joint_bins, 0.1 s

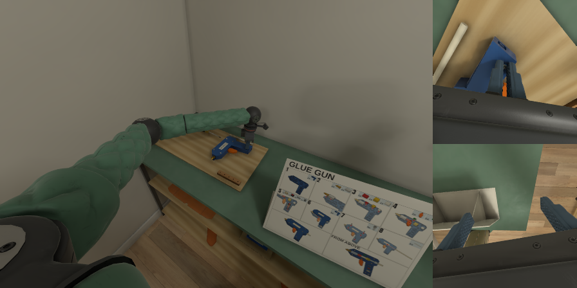R joints 102 81 -89 110 -84 100 -150, 645 -560 1167, 0 0 -100, 0 -100 0, 110. L joints 70 30 -80 84 72 -88 -25, 868 98 858, 0 0 -100, -98 -21 0, 8. Torso joints 711. Base. Head 20 40. Camera 143 25 1479, 71 26 -65, 34 -94 -1

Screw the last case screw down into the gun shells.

128 128 128 128 128 128 128 255 131 128 123 128 131 131 86 11 128 128 128 128 128 128
